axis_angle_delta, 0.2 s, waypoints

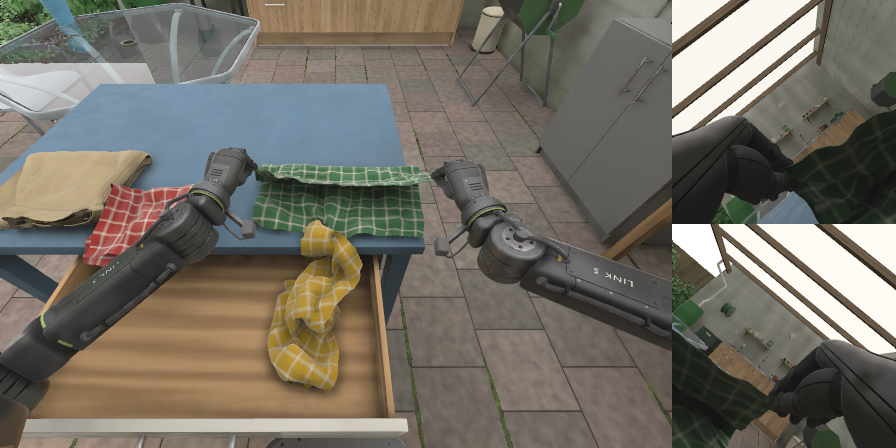R 557 -195 889, 78 14 -61, 60 11 79, 0, tips 12 39 105, 18 44 106, 4 38 105, -10 39 103, -23 40 92. L 591 168 887, 77 -16 -62, -60 13 -79, 0, tips 10 -37 105, 19 -41 105, 3 -43 107, -10 -38 102, -23 -40 92. Base. Head 0 50. Camera 130 0 1263, 64 0 -77, 0 -100 0

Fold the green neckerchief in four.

right position: -2.1 0.2 -0.9; rotation: 0.18 -0.02 -0.98 2.1; thumb: 0.2 1.6 -0.7; index: -0.2 -1.2 -0.5; middle: 0.0 -0.4 -0.2; ring: 0.0 0.0 0.0; little: 0.0 0.0 0.0
left position: -1.5 0.1 -0.9; rotation: 0.03 0.11 0.99 0.5; thumb: 0.4 -1.5 -0.7; index: -0.3 1.0 -0.5; middle: 0.0 0.6 -0.3; ring: 0.0 -0.1 0.0; little: 0.0 -0.1 0.0
base: 0.0 0.0 0.0
head: -0.2 0.0
